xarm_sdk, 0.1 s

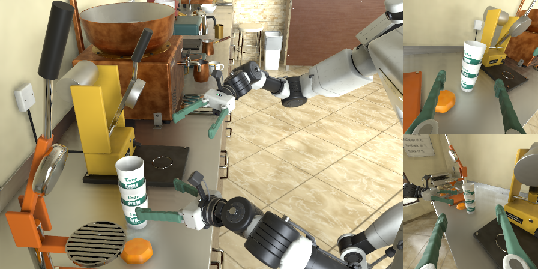R 716 -8 1081, 53 82 -20, 85 -53 6, 124. L 769 274 1023, 82 -51 -26, -52 -85 0, 124. Camera 588 1013 1643, 9 -86 -50, -100 -9 -1
right.set_servo_cartesian([715.6, -7.8, 1081.1, 163.9, -77.7, 73.6])
right.set_gripper_position(850)
left.set_servo_cartesian([768.9, 274.2, 1023.0, -179.7, -74.9, -31.9])
left.set_gripper_position(850)

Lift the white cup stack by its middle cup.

right.set_servo_cartesian([715.5, -8.0, 1081.0, 163.9, -77.7, 73.6])
left.set_servo_cartesian([769.0, 274.1, 1022.9, -179.7, -74.9, -31.8])
